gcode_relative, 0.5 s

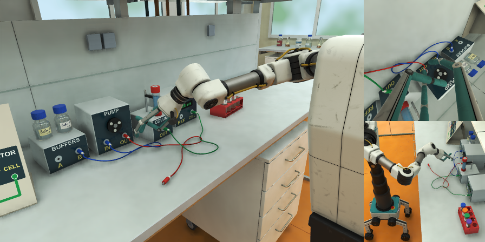R 661 14 91, 58 38 -72, 58 43 69, 49, tips 0 54 154, 17 10 199, -17 10 200. Camera -66 409 476, 72 -58 -38, -64 -77 -4

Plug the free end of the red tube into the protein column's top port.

G91 G1 X-42.2 Y-4.7 Z-7.9 A-0.7 B0.9 C20.3 S48.8
